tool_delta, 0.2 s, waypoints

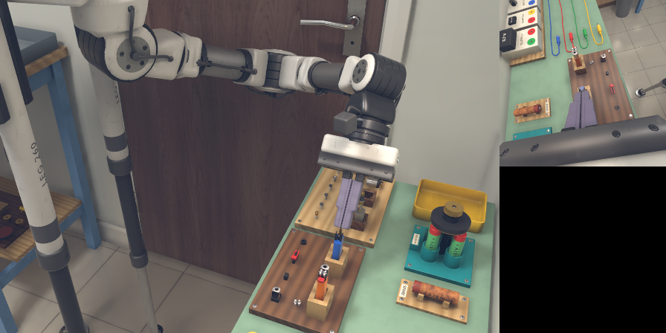R 140 508 592, -25 77 -59, -92 0 39, 0. Camera 606, 0 57 82, 100 0 0

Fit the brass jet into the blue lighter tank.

R496500505500500500499
